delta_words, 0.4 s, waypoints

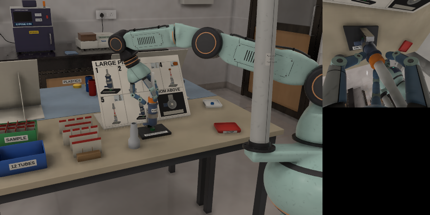R -35 402 1202, 46 89 -2, 89 -46 -5, 51, tips 0 -34 146, 29 17 147, -29 16 147. Base. Camera 555, 0 35 94, 100 -1 0

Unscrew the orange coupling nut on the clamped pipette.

R right 1 down 1 away 1 tipaway 0 close 6t500504500i496498500m505498500 B500500500
